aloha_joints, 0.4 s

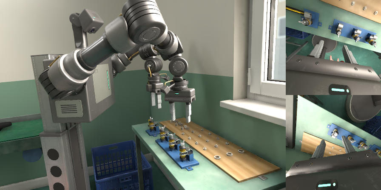R joints 118 17 -113 108 -68 21 114, 494 -128 205, 1 0 -100, -91 42 0, 53. L joints 123 15 -110 133 -61 17 57, 372 111 205, 0 0 -100, 50 -86 0, 62. Torso joints 676. Base. Camera 481 -899 455, -17 97 -19, 98 16 -7
[2.149, 0.260, -1.911, 2.316, -1.065, 0.294, 0.990, 0.56, 2.059, 0.297, -1.974, 1.878, -1.188, 0.365, 1.991, 0.49, 0.676, 0.000, 0.000, 0.000]

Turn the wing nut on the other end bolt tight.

[2.152, 0.270, -1.905, 2.341, -1.060, 0.294, 1.007, 1.00, 2.068, 0.316, -1.985, 1.893, -1.179, 0.366, 1.986, 1.00, 0.677, 0.000, 0.000, 0.000]
